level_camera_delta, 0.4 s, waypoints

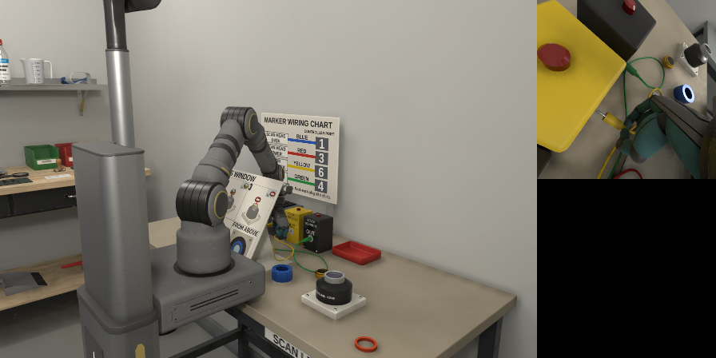R 31 494 1379, -22 91 35, 42 41 -81, 0, tips 14 32 89, 16 44 91, 5 37 53. Base. Camera 531, 0 21 98, 100 0 0

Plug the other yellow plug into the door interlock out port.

R508500506t504518487i504482486m500500500 B500499500
